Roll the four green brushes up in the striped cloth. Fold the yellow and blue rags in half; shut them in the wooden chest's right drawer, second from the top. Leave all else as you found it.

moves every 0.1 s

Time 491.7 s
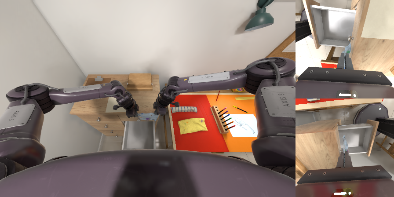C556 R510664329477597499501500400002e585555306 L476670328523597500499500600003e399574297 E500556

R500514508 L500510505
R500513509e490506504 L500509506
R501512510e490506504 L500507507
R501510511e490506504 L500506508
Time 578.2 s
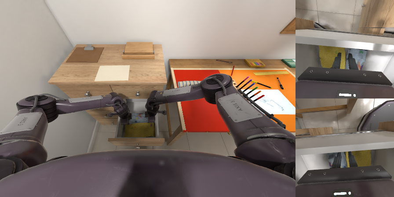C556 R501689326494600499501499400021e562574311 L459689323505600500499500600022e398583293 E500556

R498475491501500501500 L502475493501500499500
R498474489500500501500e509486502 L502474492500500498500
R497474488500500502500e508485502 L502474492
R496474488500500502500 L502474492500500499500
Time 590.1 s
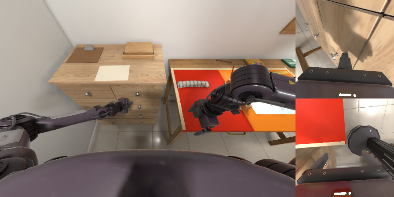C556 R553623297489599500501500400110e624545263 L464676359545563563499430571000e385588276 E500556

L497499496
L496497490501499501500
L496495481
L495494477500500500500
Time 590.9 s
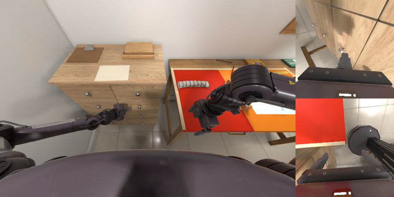C556 R553623297489599500501500400110e624545263 L458671343544564564499430571000e377583266 E500556

L485487474500500500540
L484486473500500500540
L483485473500500500540
L483485473501501500540
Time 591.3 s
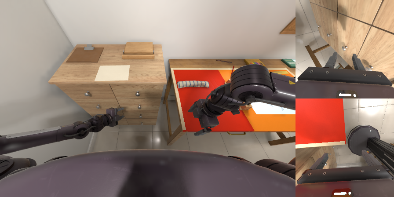C556 R553623297489599500501500400110e624545263 L451665331544564564499430571057e370574256 E500556

L482485473501500499540
L483485473500500499540
L483485473500500500532
L483486474
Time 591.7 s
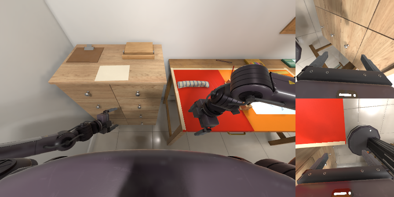C556 R553623297489599500501500400110e624545263 L443658319544563564499429571110e366564246 E500556

L486488479
L491492485
L496496492
hold
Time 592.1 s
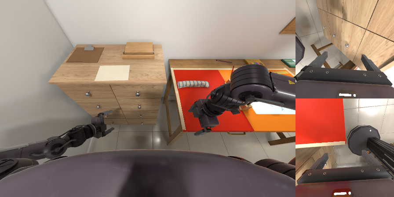C556 R553623298489599500501500400110e624545263 L439655314544563564499429571110e365557241 E500556

hold
hold
hold
hold
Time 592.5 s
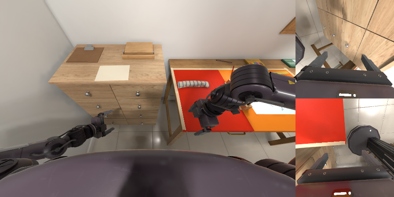C556 R553623297489599500501500400110e624545263 L440656314544563564499429571110e365557241 E500556

hold
hold
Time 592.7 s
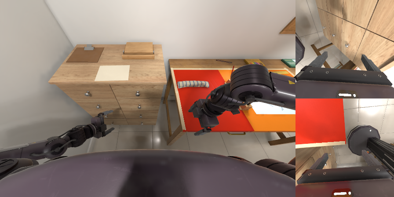C556 R553623297489599500501500400110e624545263 L440656314544563564499429571110e365557241 E500556

hold
hold
hold
hold
hold
hold
L500499499
done
